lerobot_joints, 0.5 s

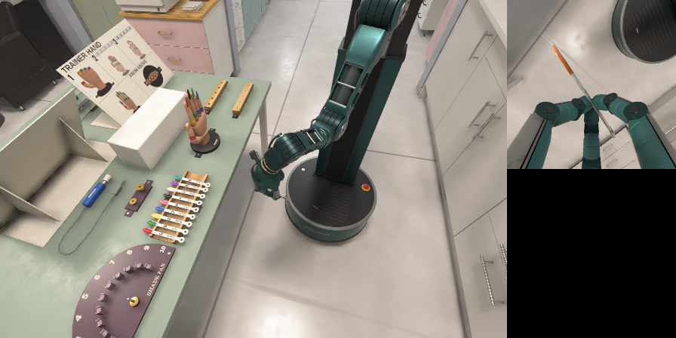R joints 16 27 93 -28 -98 -139, 499 -170 830, -9 7 -99, -37 92 10, 0, tips 0 -7 152, 9 5 153, -6 3 152. Torso joints 621. Base. Camera 922 9 1556, -54 -30 -79, -41 91 -7
{"j1.pos": 16.5, "j2.pos": 26.8, "j3.pos": 93.0, "j4.pos": -28.0, "j5.pos": -97.6, "j6.pos": -139.1, "grip.pos": 0, "thumb_x.pos": 0.0, "thumb_y.pos": -7.0, "thumb_z.pos": 151.9, "index_x.pos": 8.5, "index_y.pos": 4.9, "index_z.pos": 152.6, "middle_x.pos": -6.0, "middle_y.pos": 3.5, "middle_z.pos": 151.8, "t1.pos": 620.7, "forward.pos": 0.0, "left.pos": 0.0, "turn_left.pos": 0.0}

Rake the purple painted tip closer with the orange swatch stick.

{"j1.pos": 10.5, "j2.pos": 16.0, "j3.pos": 89.7, "j4.pos": -32.8, "j5.pos": -93.9, "j6.pos": -125.3, "grip.pos": 0, "thumb_x.pos": 0.0, "thumb_y.pos": 4.9, "thumb_z.pos": 145.4, "index_x.pos": -8.5, "index_y.pos": -4.9, "index_z.pos": 141.6, "middle_x.pos": 8.4, "middle_y.pos": -4.7, "middle_z.pos": 141.8, "t1.pos": 620.7, "forward.pos": 0.0, "left.pos": 0.0, "turn_left.pos": 0.0}
